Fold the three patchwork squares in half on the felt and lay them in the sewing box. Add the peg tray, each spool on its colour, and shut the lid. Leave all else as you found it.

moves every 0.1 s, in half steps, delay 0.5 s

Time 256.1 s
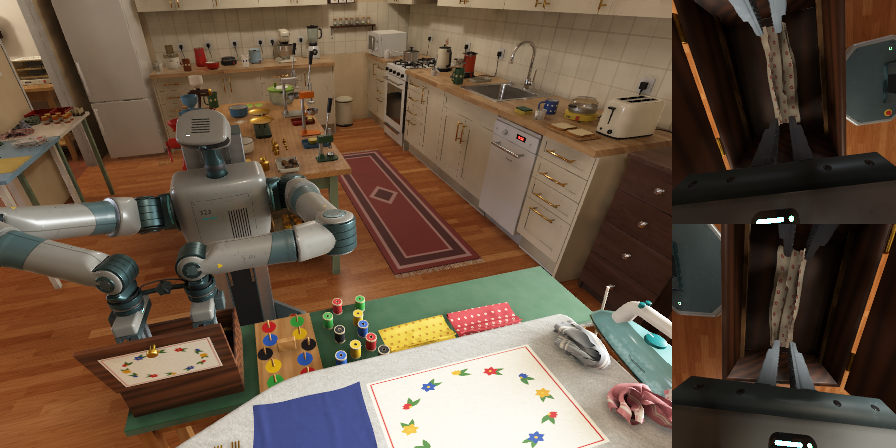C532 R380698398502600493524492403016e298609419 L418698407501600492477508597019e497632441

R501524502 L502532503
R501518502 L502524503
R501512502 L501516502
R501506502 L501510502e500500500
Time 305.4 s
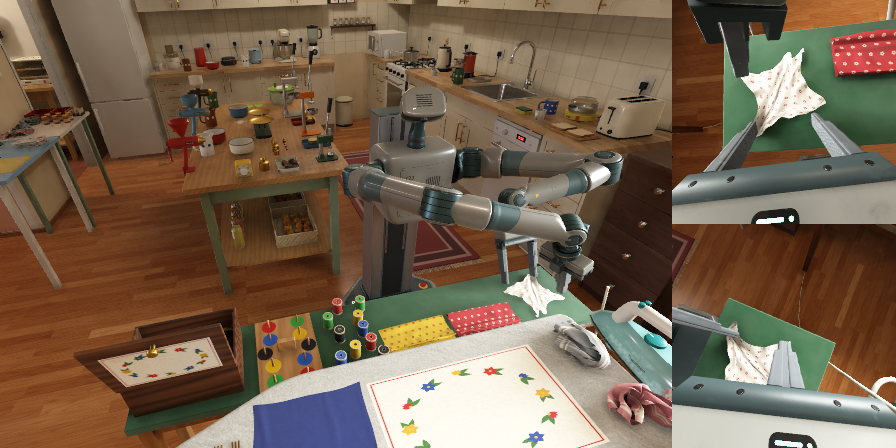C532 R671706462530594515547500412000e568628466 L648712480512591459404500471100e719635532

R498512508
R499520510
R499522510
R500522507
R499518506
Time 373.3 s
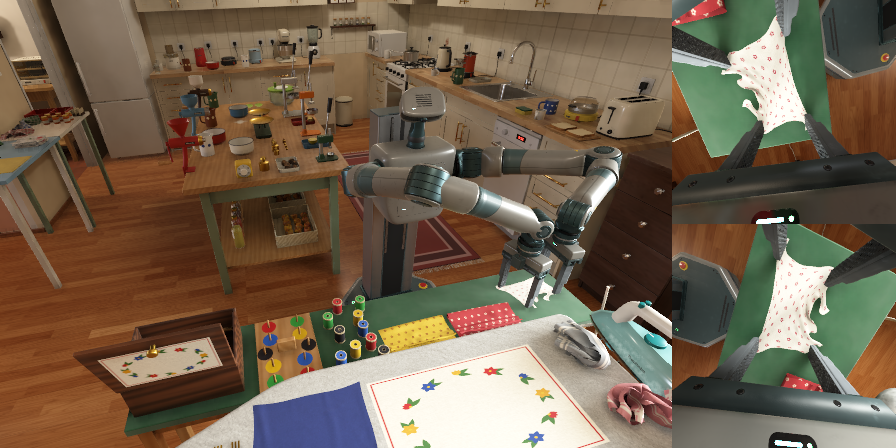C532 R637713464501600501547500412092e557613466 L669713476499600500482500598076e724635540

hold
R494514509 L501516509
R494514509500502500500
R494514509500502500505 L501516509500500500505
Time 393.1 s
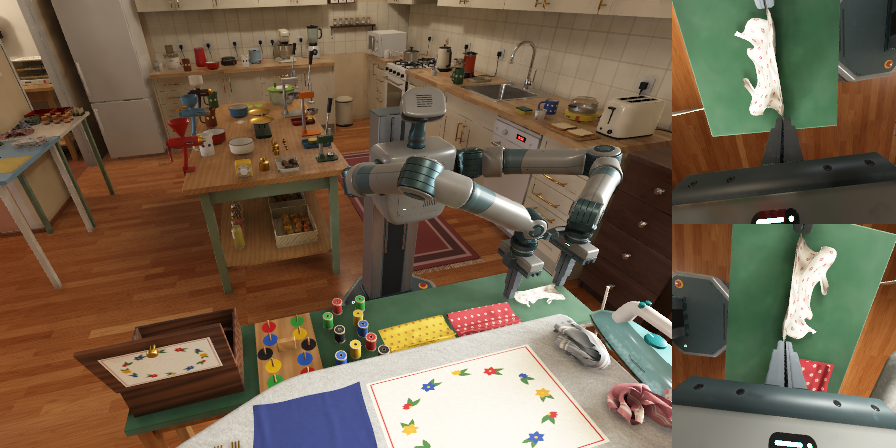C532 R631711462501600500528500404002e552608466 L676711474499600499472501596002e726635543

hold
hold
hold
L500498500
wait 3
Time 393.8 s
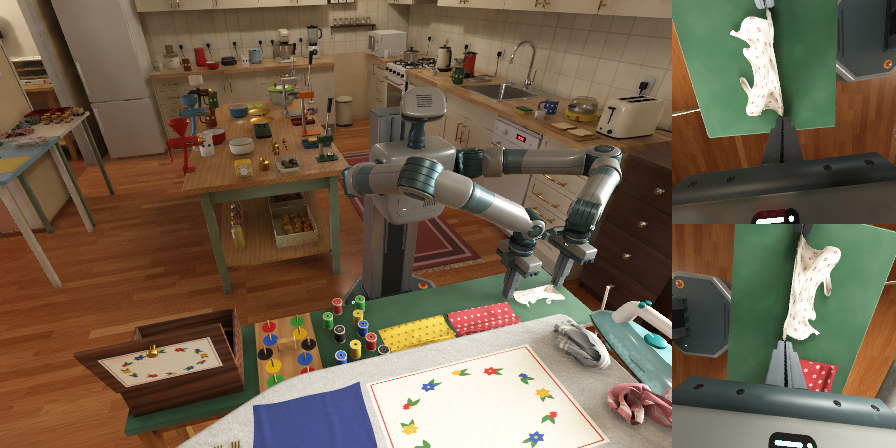C532 R631712462501600500528500404002e552608466 L676712475499600499472500596002e726635543

R498498501500500500510 L497498502500500500510
R498498501500500500506 L497498502500500500506
R498498501500500500512 L498498504500500500503
hold
R497498502
hold
R497498502500500500506 L498498501500500500507
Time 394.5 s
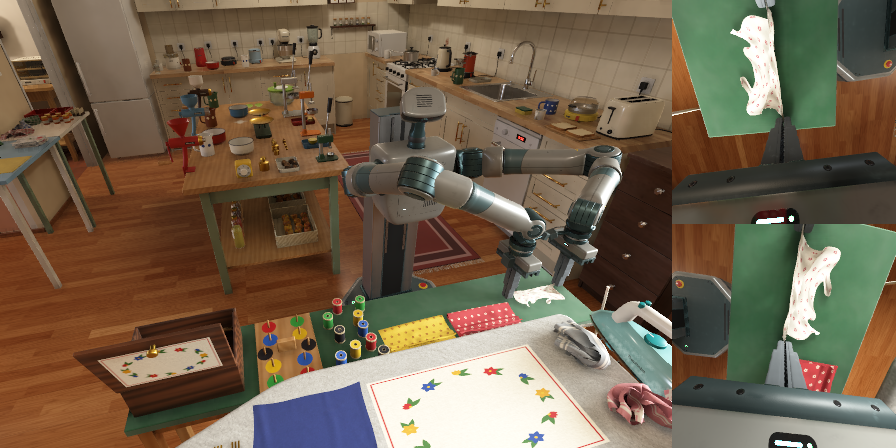C532 R631712462501600500528500404004e552608466 L676712475499600499472500596012e726635543

hold
R498498501500500500503
R499488503 L497488502
R498476501 L497474502500500500504e496486498
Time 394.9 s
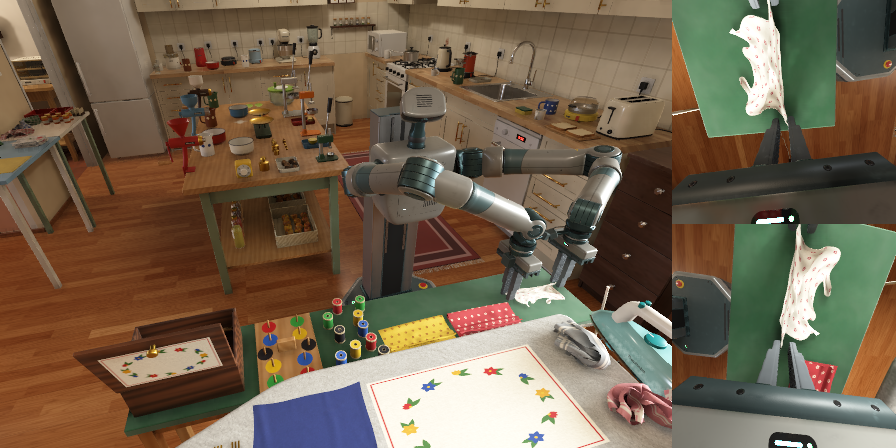C532 R631712462500600500528500404016e552608466 L676712475499600499472500596015e726635544

R498464501 L498462501e494478499
R496460500 L497458499
R497468502 L498468501
R498480501
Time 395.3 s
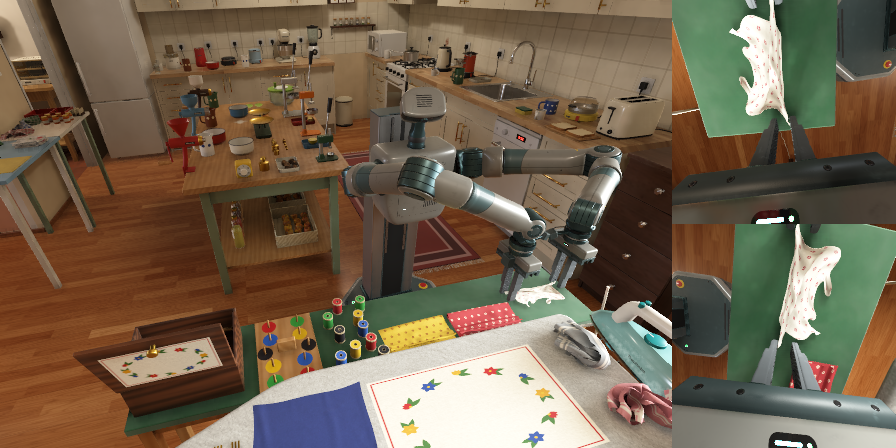C532 R630712462500600500528500404025e552608466 L676712475499600499472500596022e726635544

hold
hold
hold
hold
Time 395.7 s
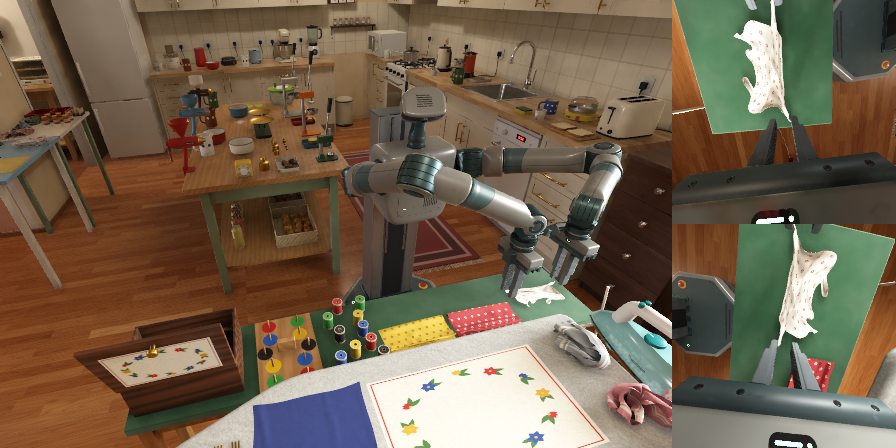C532 R631708462500600500528500404025e551606467 L676708475499600499472500596026e726632544

hold
hold
L496498500
hold
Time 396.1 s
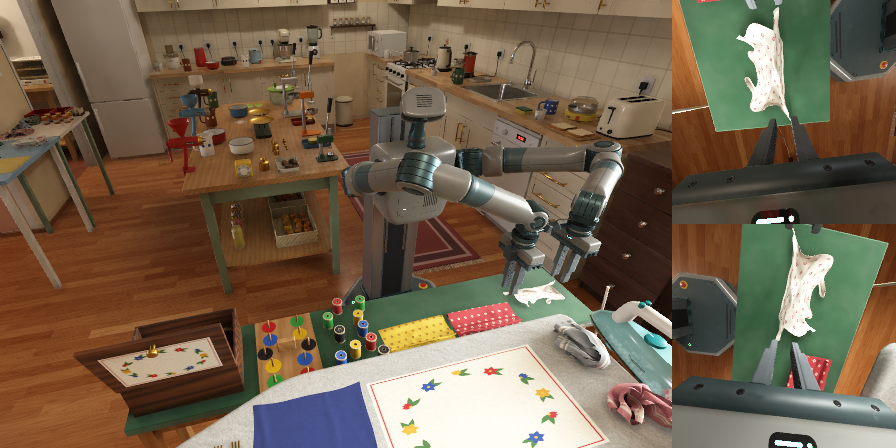C532 R631705462500600500528500404025e551605467 L676705475499600500472500596026e726631544

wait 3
R503500493 L489498490499500506500
R512502485 L478500476496500512500
R525504472 L459500455493500523500
R535504461500500500497 L446502437492500531497
R541506453 L437502426489500538500
R541508453 L435502423489500538500
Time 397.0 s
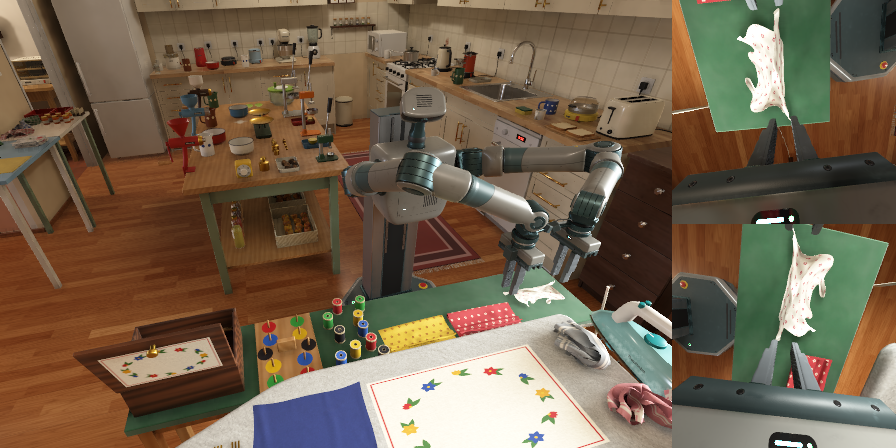C532 R631705462500600500528500404025e551605467 L676705475499600500472500596026e726631544

R536506460 L442500435488500534500e490532473
R526504470 L456498450490500525500
R515500483 L472498471494500516500
Re514506503
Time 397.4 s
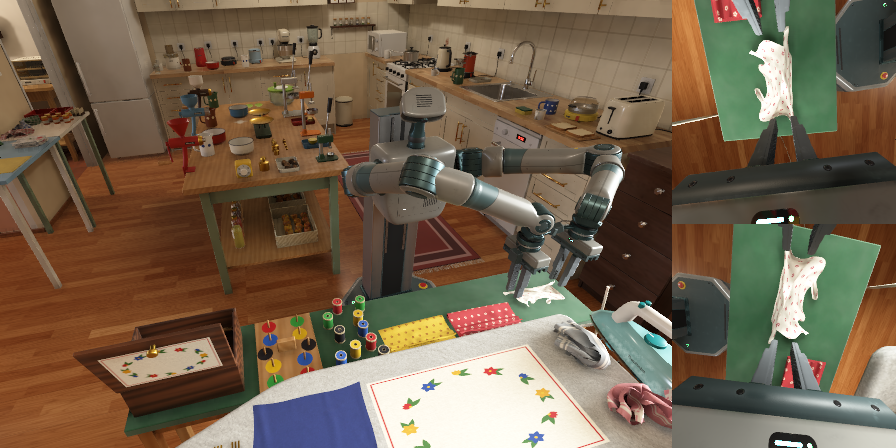C532 R634706459500600500528500404022e554608467 L671706469489599497472500596023e725634542

hold
hold
hold
hold
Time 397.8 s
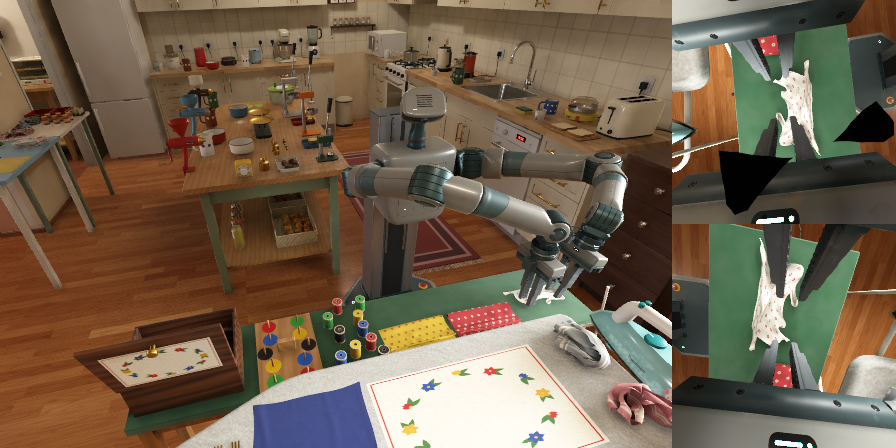C532 R641707452500600501528501404022e560614467 L662706458470595492473500596023e724639537

R497504499 L496504500
R497512499 L493510500500500500497
R497520499 L490516499
R498524501 L490520499
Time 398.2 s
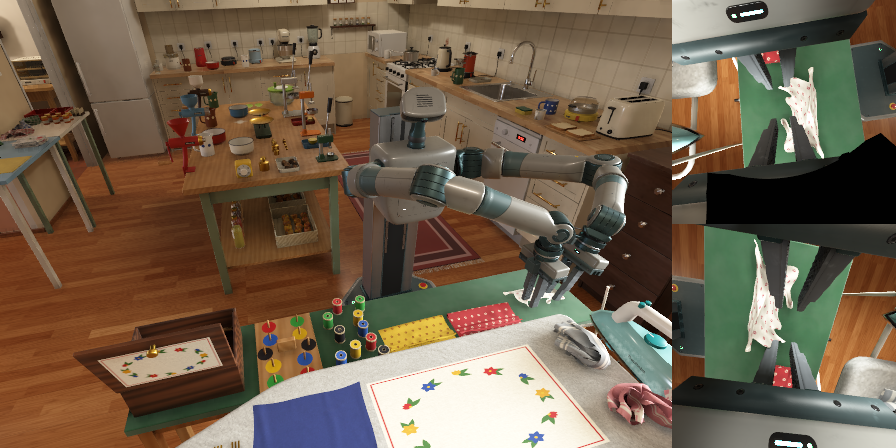C532 R642707451500600500528500404022e561614467 L660707456466594491473500596023e723640537

R498520501 L493520500
R498516501 L496518500
R498510501 L498512501
R498508501 L498508501
hold
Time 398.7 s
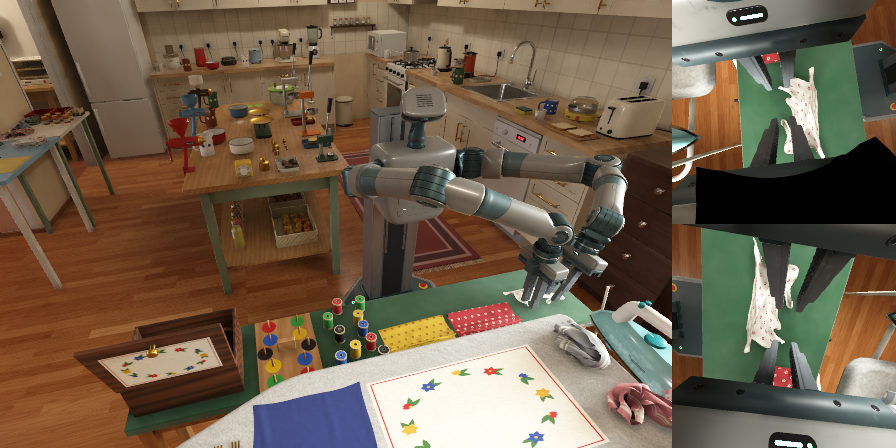C532 R641709450500600500528500404022e561615467 L660708455466594490473500596020e723641536

hold
R498500501499500498496 L498500501500500500497
hold
R498500501
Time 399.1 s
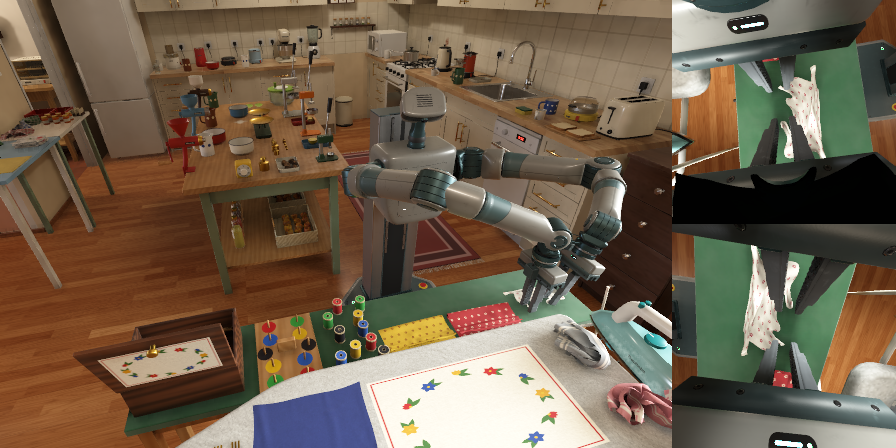C532 R642712450500600500528500404022e562617466 L659711455466594491473500596020e723642536

hold
R498500501500500500495 L497500499499500498496
hold
hold
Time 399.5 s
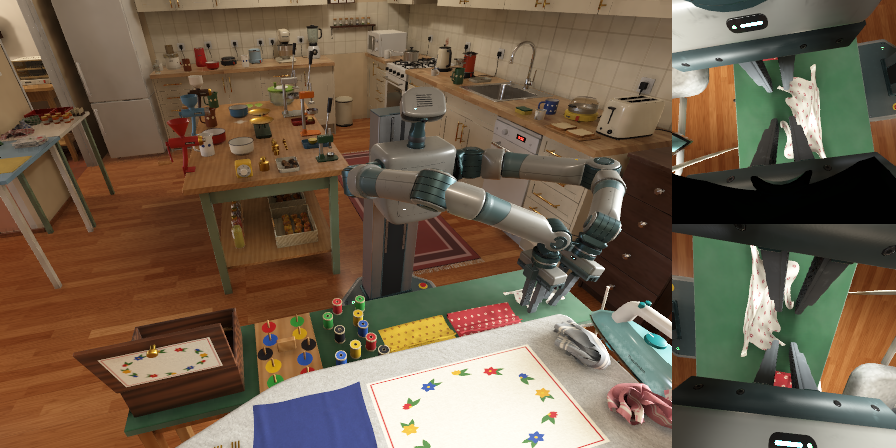C532 R642713450500600500528500404018e562617466 L659712455466594491473500596018e723643536

hold
hold
hold
hold
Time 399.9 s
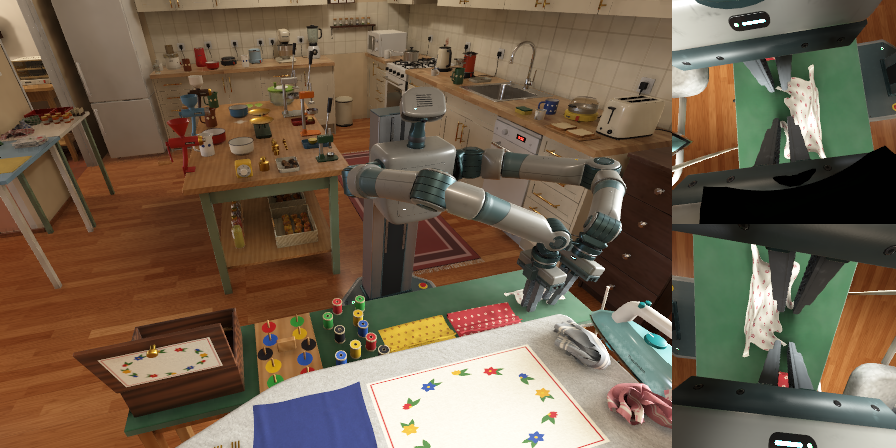C532 R642713450501600500528500404013e562617466 L659712455466594491473500596013e723643536

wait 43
R498500501500500500495 L498500501498500501494
hold
hold
hold
hold
R497500499500500500495 L497500499500500500495
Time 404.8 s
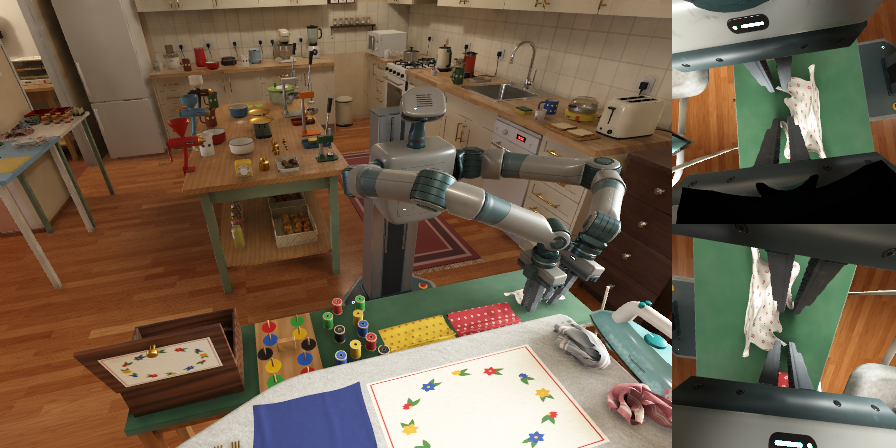C532 R642713450501600500528500404013e562617466 L659712455467594491473500596014e723643536

hold
hold
hold
hold
hold
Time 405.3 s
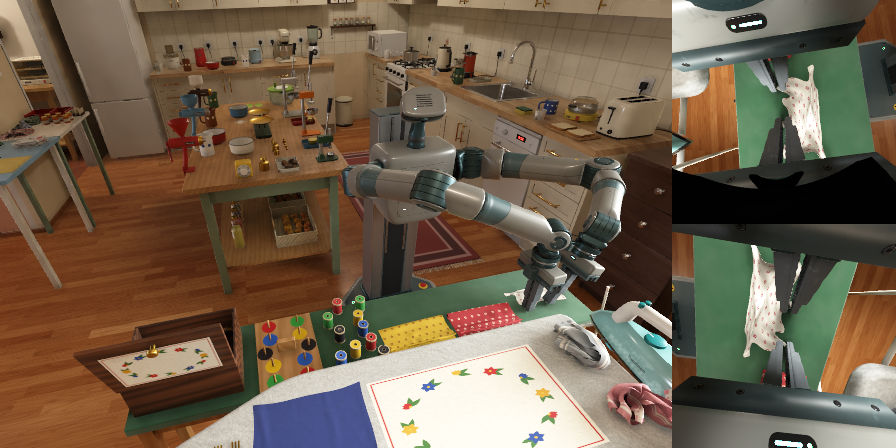C532 R642713450500600500528500404006e562617466 L659712455466594490473500596005e723643536

hold
L497498499
hold
R497498499
hold
L498498501
hold
R498498501
hold
L498498501
hold
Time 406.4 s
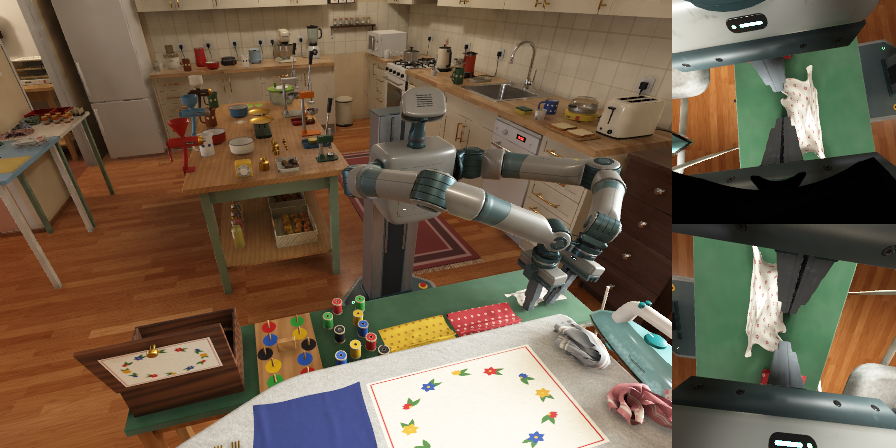C532 R642713450500600501528500404000e562618466 L659712455466594490473500596002e723643536

hold
R498500501
R498502501 L498496501
R498504501
L498494501
R497506499 L500492500
R496506498 L503488498501500497500
R495506496 L507484496502500496500
R494506494 L511482495501500494500
R492506491 L514482496503500493500
R491506489 L516482495502500492500
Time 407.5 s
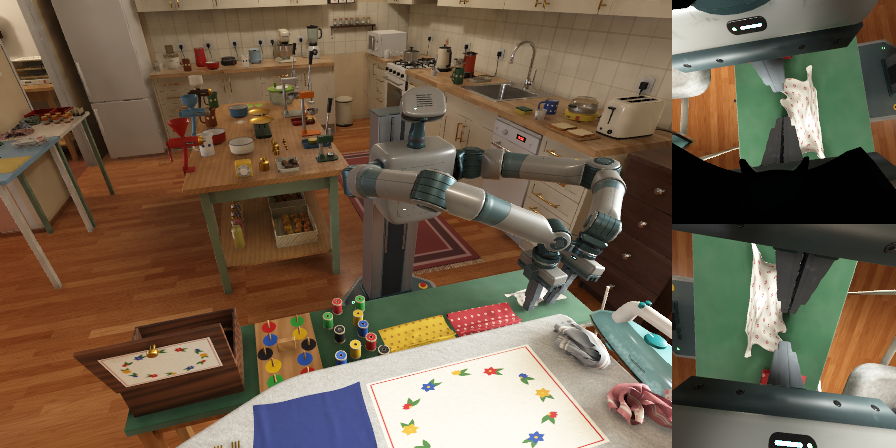C532 R642713450500600500528500404000e562618466 L659711455466594490473500596002e723643536

R490506488 L517484496502500492500
R490506488 L518488495502500492500
R488506489 L517492496502500492500
R488506489 L515496498502500492500
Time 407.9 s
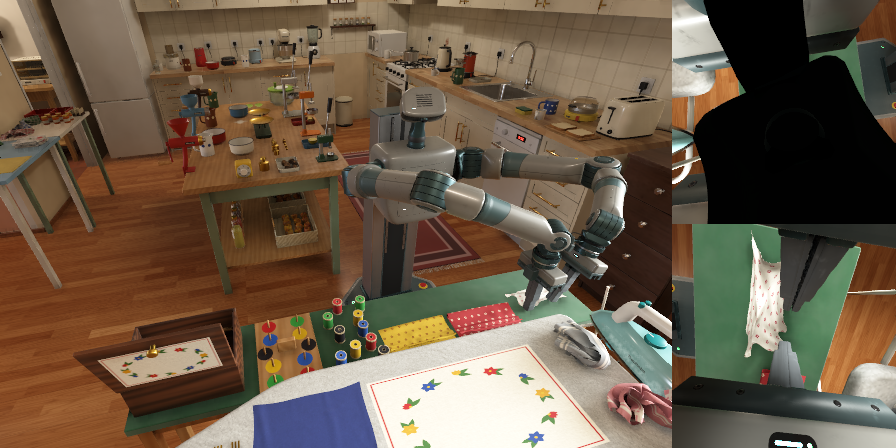C532 R642713450501600501528501404000e562618466 L661709454468594491473500596002e723642535

R488506489 L514498500502500492500
R488506489 L514498500502500492500e494488494
R486506490 L515500502502500492500
R486506490 L517500501504500491500
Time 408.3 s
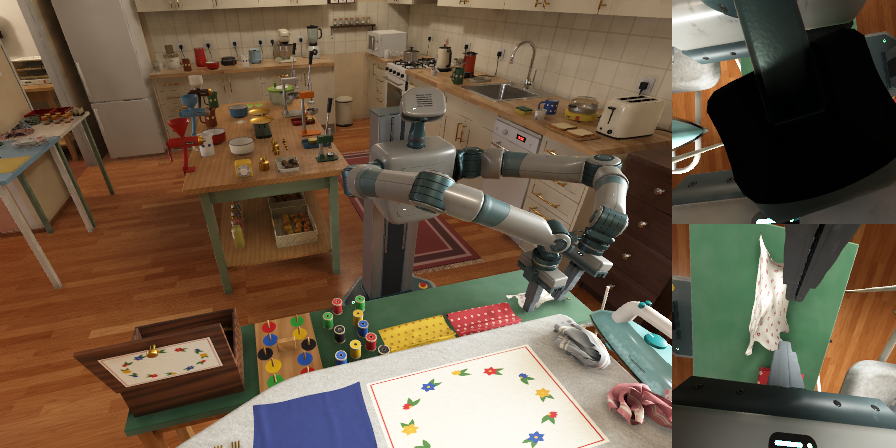C532 R641713448501600501528501404000e561618465 L664707454472596492473500596002e722640535

R486506490 L517500501504500491500
R486506490 L517500501504500491500
R486506490 L515502502501500490500
R486506490 L515502502501500490500
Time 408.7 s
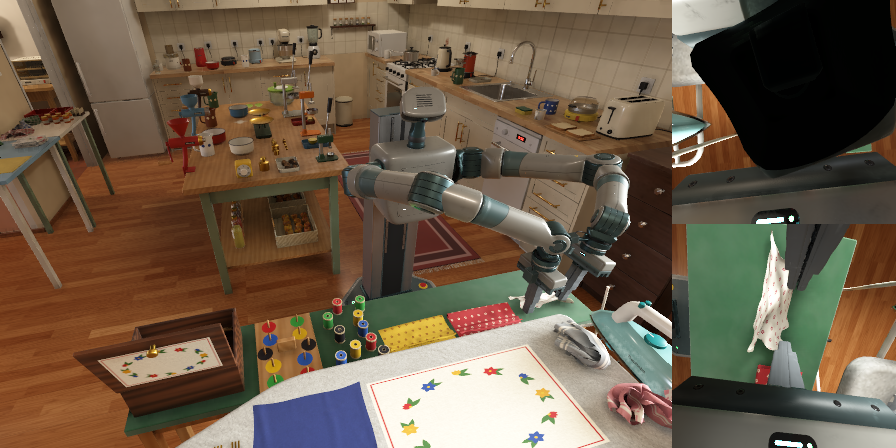C532 R640713447501600501528501404000e560619465 L666707453476597493473500596002e721638534

R486506490 L514502503504500491500
R486506490 L514502500504500491500
R489506490 L513502499504500491500
R489506490 L512502500501500490500
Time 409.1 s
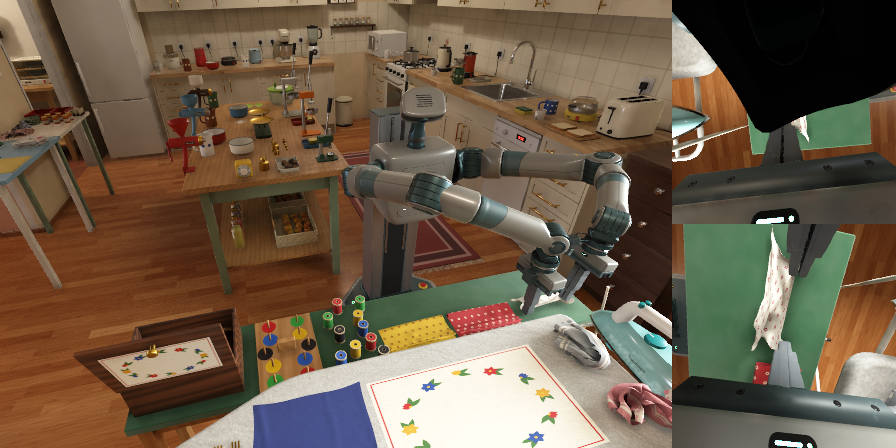C532 R639713446501600501528501404000e559619464 L669707453481598495473500596002e720637533

R491506489 L512502500502500489500
R490506488 L513504499502500489500
R491506486 L514506496502500489500
R490506485 L514508496502500489500
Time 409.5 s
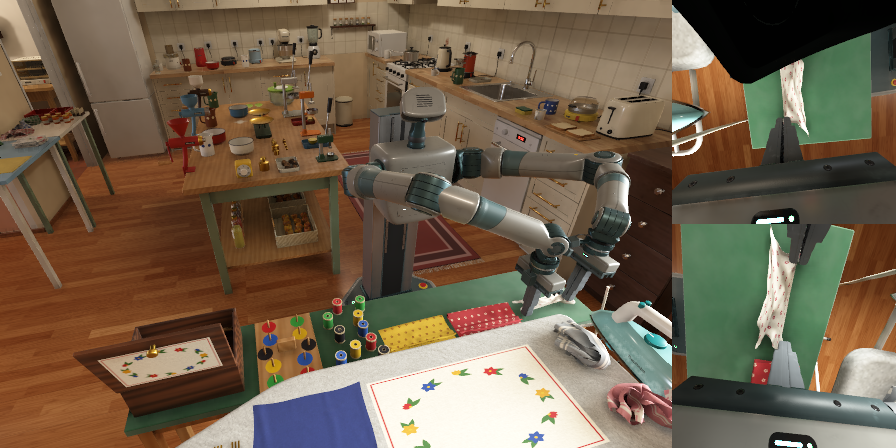C532 R638713445501600501528501404000e558619464 L672708454486599496473500596002e720636532

R491506486 L512508497502500489500
R491506486 L511508495502500489500
R492506488 L510508496504500491500
R494506490 L506506498502500492500
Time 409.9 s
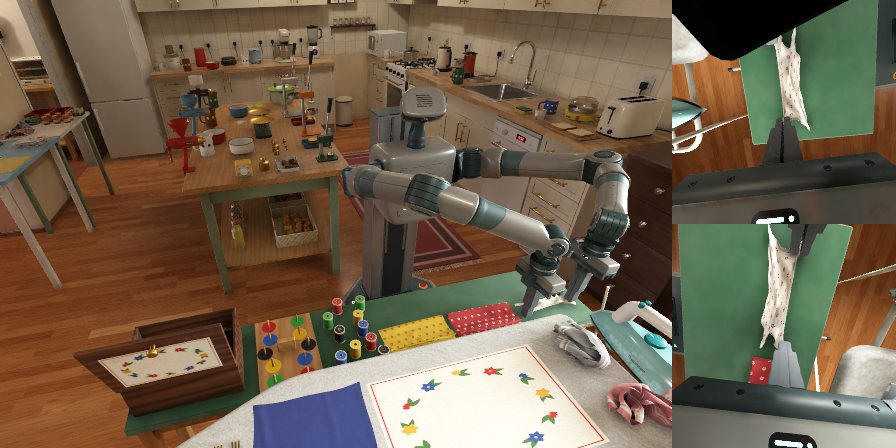C532 R637713443501600501528501404000e558619464 L674709453491600497473500596002e719635531

hold
hold
L500498500
hold
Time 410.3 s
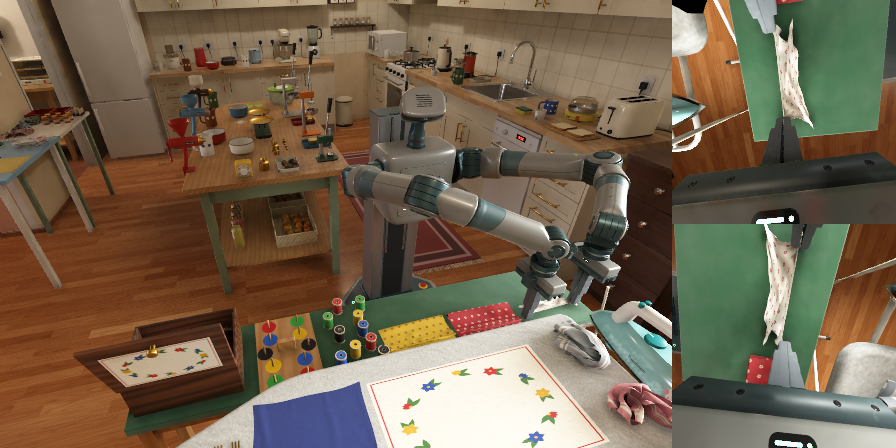C532 R637713442501600501528501404000e557620463 L676710452497600499473500596002e717635529

hold
L501498502
L504500502
L507500503
L509502504
L509502504
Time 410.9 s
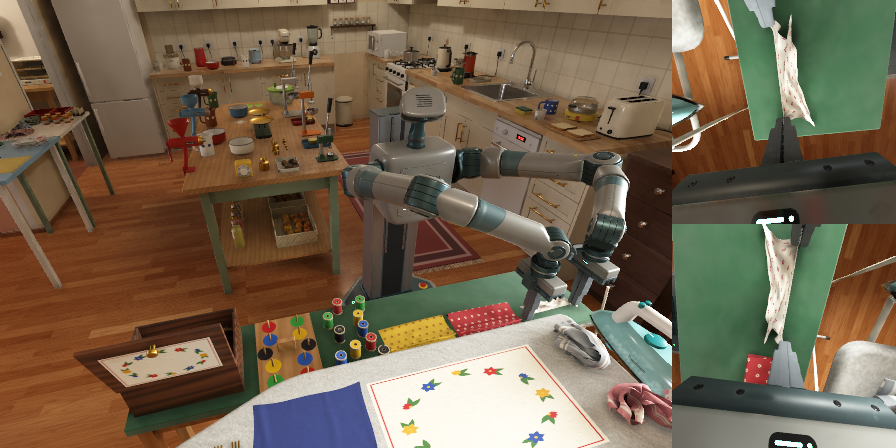C532 R637713441501600501528501404000e557620463 L677711452499600499473500596002e716635528

L509502504
hold
hold
hold
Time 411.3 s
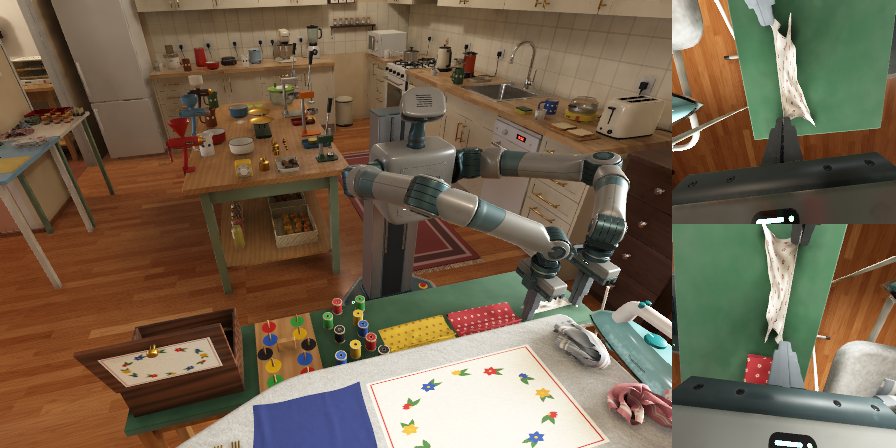C532 R637713441501600501528501404000e557620463 L678711452499600499473500596002e717635528

hold
R496504498 L501498502500500500510
R496502498 L500498500500500500516
R497498499 L498498501
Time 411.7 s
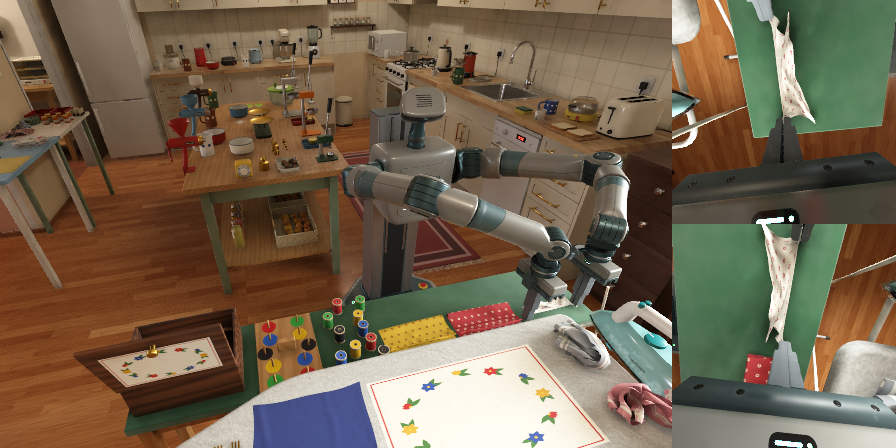C532 R637713441501600501528501404000e557620463 L679712453499600499473500596002e717635529

R497494499498500501508 L493496500500500500506
R498484501 L494490502
R498474501497500499516 L496480500500500500506
R498466504 L497472502e493482497
R497464507499500498519 L498466504500500500517e494480499
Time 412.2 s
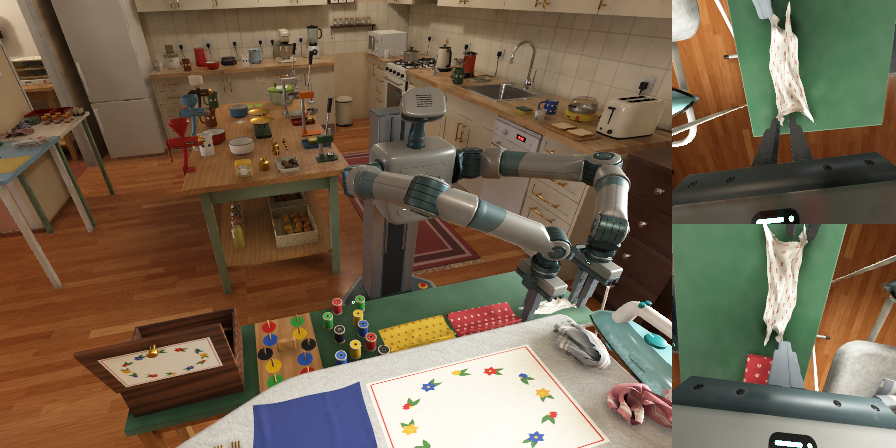C532 R637713441501600501528501404000e558620463 L680712453499600499473500596018e718635529

R494468513500500500500 L496470517
R494476520500500500513 L495476529500500500513
R496484527 L496484538
R496488527 L495488541
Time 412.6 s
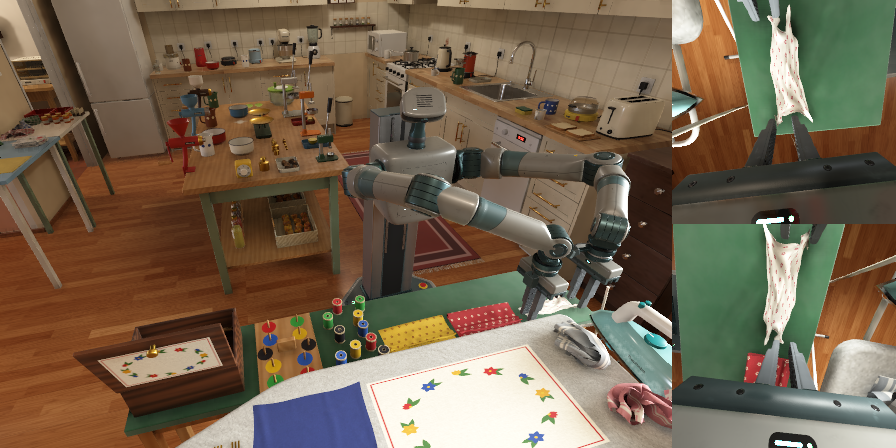C532 R637711441500600500528500404018e558619464 L679710453499600499473500596030e717635529

R496492519 L496492531
R496496512
L497498507502500499500
hold
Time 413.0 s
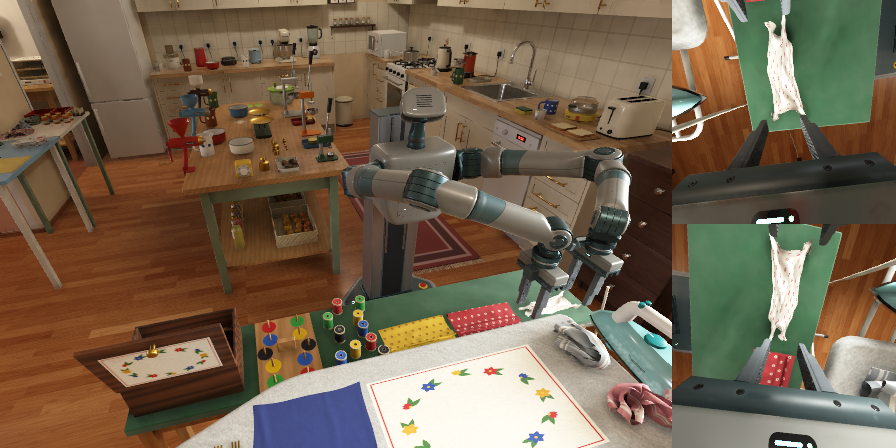C532 R636706443501600500528500404050e556616465 L679706455499600499473500596060e718632531

hold
hold
hold
hold
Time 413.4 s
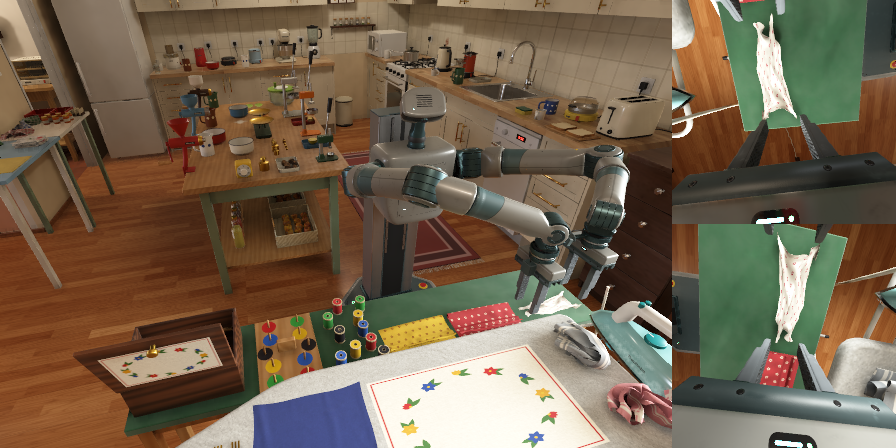C532 R636705446501600500528499404050e556613465 L678705460499600499473500596060e720631534

R498498501
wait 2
R501500502500498500493 L494500499500500500497
R503506501500496500481e513508501 L493504497500502500492
R504512502500492500500 L490510495500504500500
R506518501500488500493 L489516493500506500497
R504520502500488500500 L487520491
R503522501500490500500 L489520493500504500500
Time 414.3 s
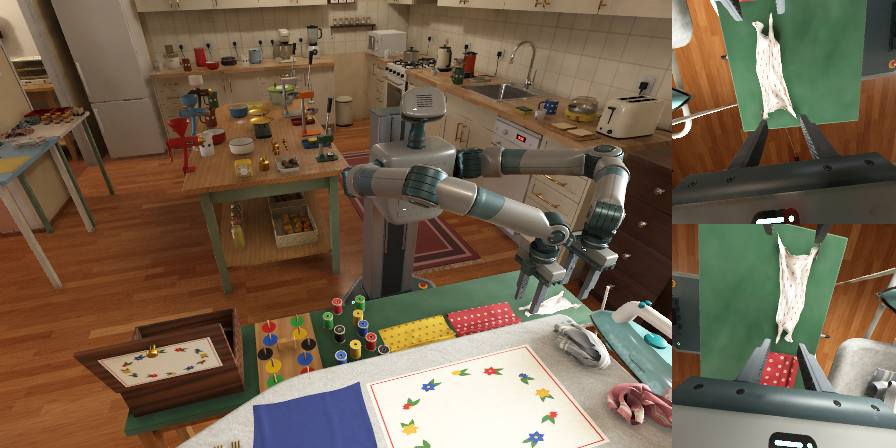C532 R636705446501600500528500404050e556613465 L678705460499600500473500596060e720631534

R501520502 L492520495
R500520500 L496520500
R498522501 L497522502
R498522501 L498522501
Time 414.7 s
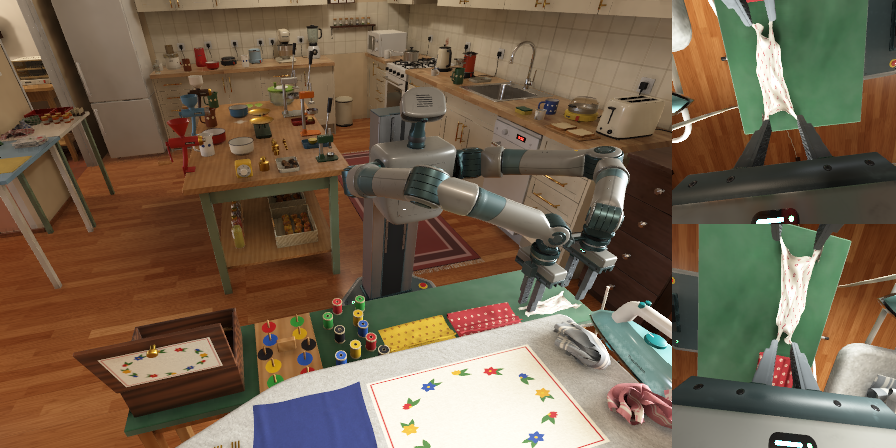C532 R637707446500600500531500405024e557614465 L677707459499600500474500597049e719632533

R498520501 L498518501
R498514501 L498512501
L498514501
hold
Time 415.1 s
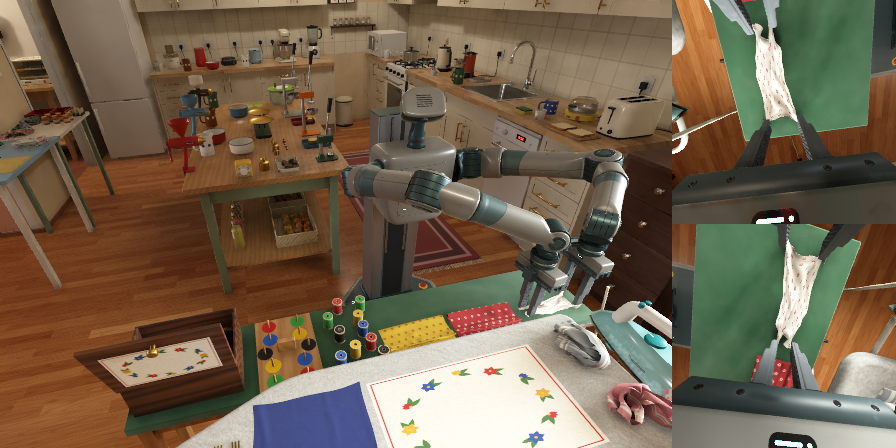C532 R638711446500600500535500406024e558617465 L676711458499600500476500597049e719634531

hold
R497512502501502502503 L498512501502500499504
R497512502501504502506 L499512503
L499512503500498500500
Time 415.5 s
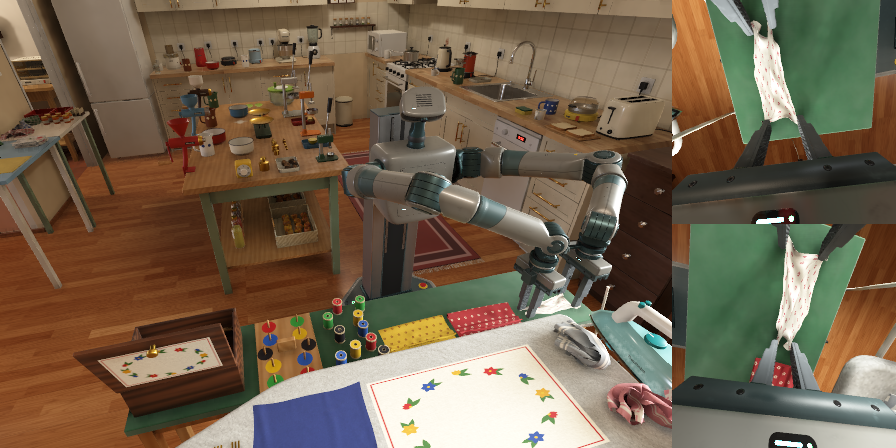C532 R638713446501600500535500406024e558618464 L676713458499600499476500597048e719635531

R496512505500504500504 L500512504500498500505
R494512506500506500500
R494512506500506500504 L500512507503498501504
R493512507
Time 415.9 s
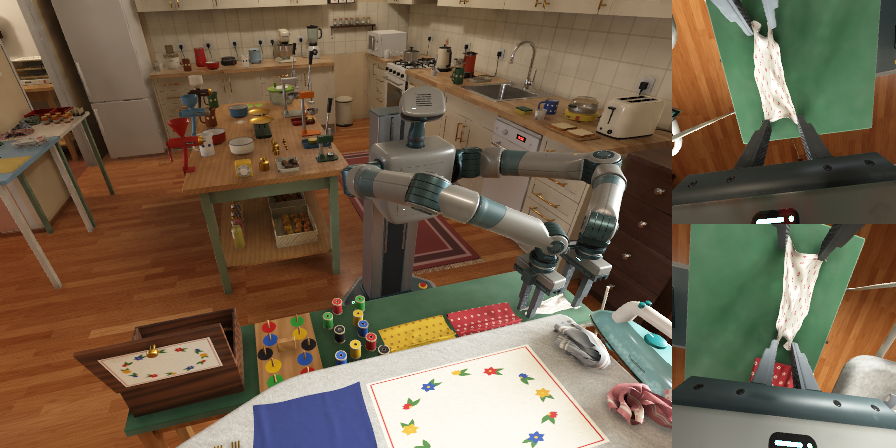C532 R638713446501600500535500406026e559619464 L676713458499600499476500597051e719635531

R493512507501504502505
R493512507501504502500 L502512506500498500500
R493512507501504502504 L502512506502496499504
L503512508
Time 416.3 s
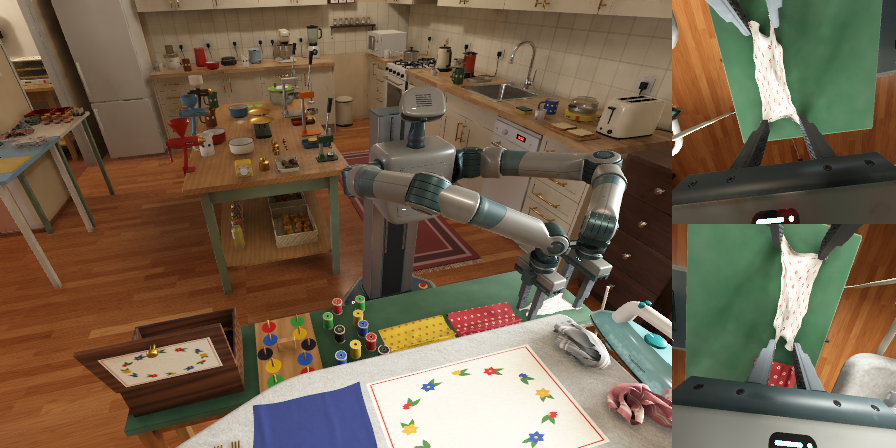C532 R638713445501600500533500405032e558619464 L676713458499600499476501597056e719635531

R493512507501502502504 L501512509502498499504
R492512505501504502500
R492512505501504502504 L503512508502498499500
hold
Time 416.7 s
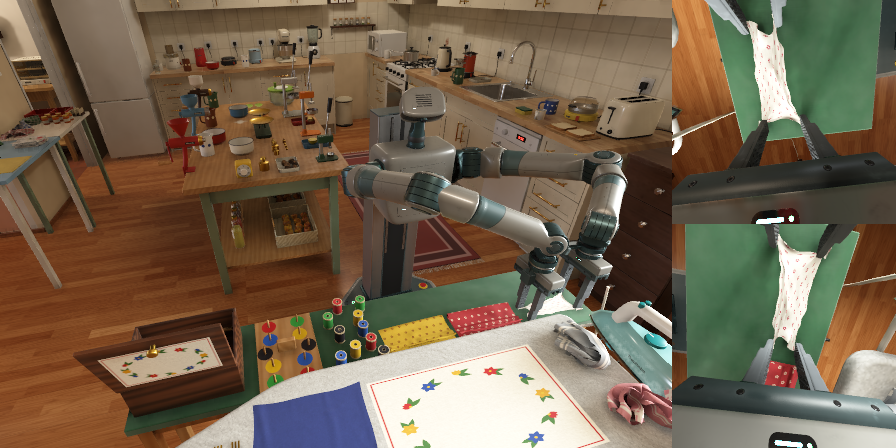C532 R638713445501600500530500405039e558618464 L676713458499600499475500597059e719635531

R492512505499502503504 L503512508502498499505
R492512505499502503500 L504512510
R492512505499502503504 L503512508502498499504
R492512505501502502500
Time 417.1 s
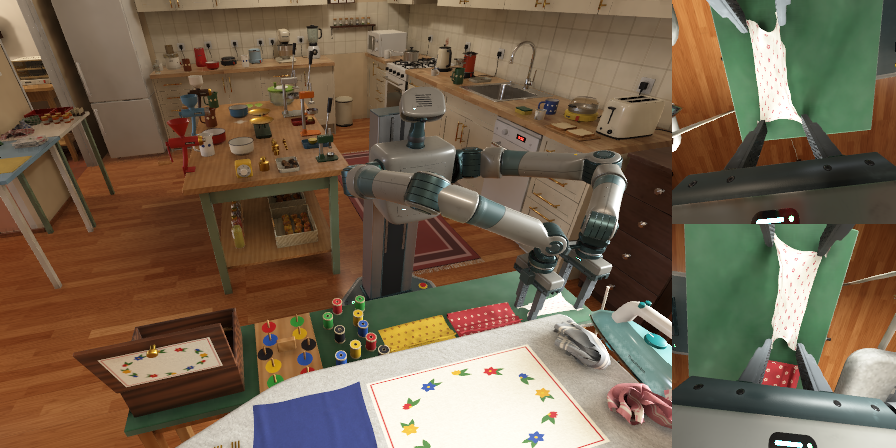C532 R637713446501600501528500404045e558618464 L676713458499600499474501596065e719635532

R492512505500502500504 L503512508502498499500
hold
R492512505501502502504 L502512511502498499505
hold
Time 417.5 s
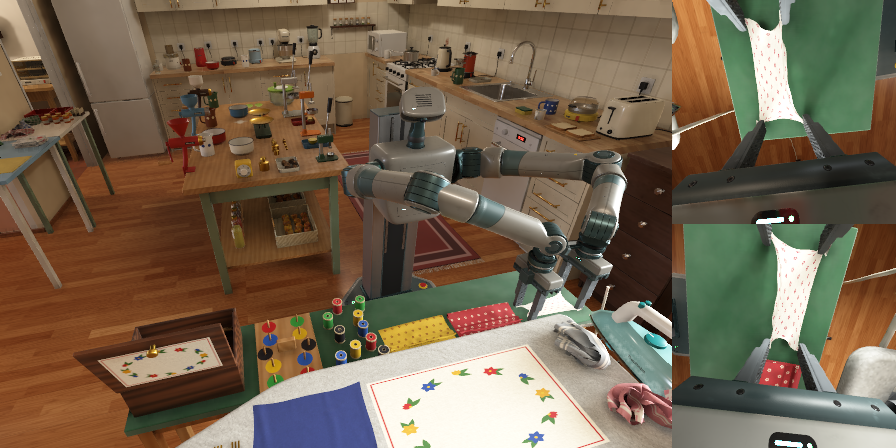C532 R637713446501600500527500404052e558618464 L676713458499600499473500596069e719635532

R492512505499502503500
L503512508502498499500
hold
hold
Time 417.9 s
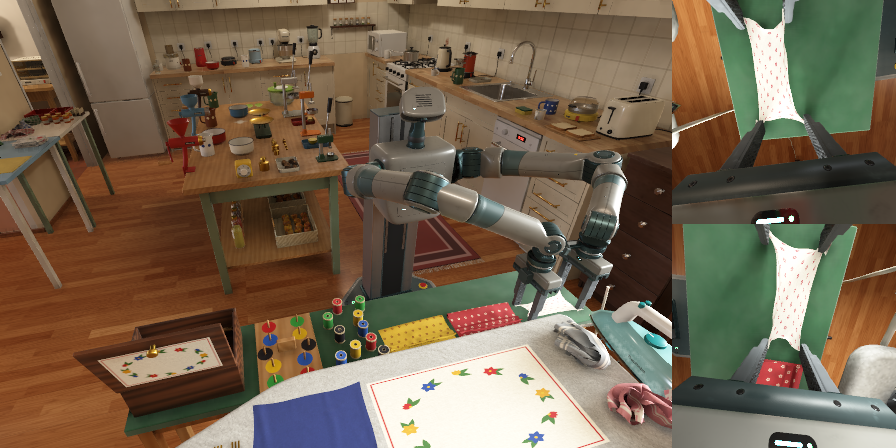C532 R637713446501600500526500403058e557617464 L677713458499600499472500596072e720635532

hold
R493496504 L503496508e497490499
R493480504 L503480508
R495462503 L502462506
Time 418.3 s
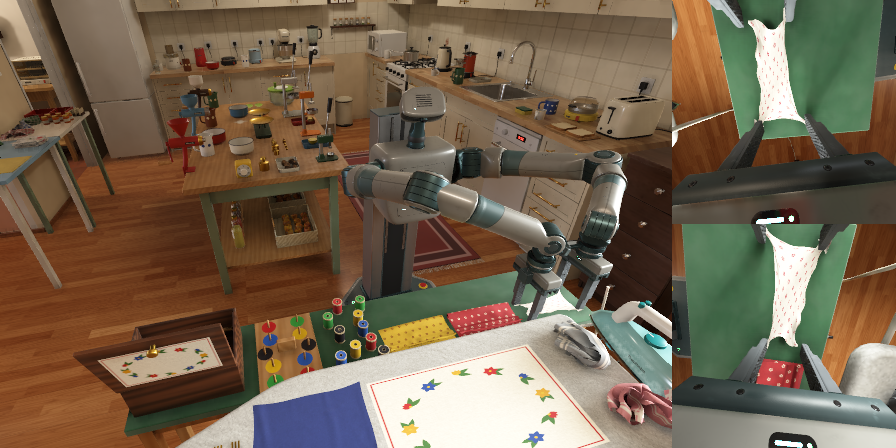C532 R636713446501600501524501403061e557617464 L677713459499600499472500596077e720635532

R497448502 L498448504
R496454500499498498500 L493454504498498501500
R499470498500494500504 L492470505498494501503
R502484496500488500500 L490484506498488504500
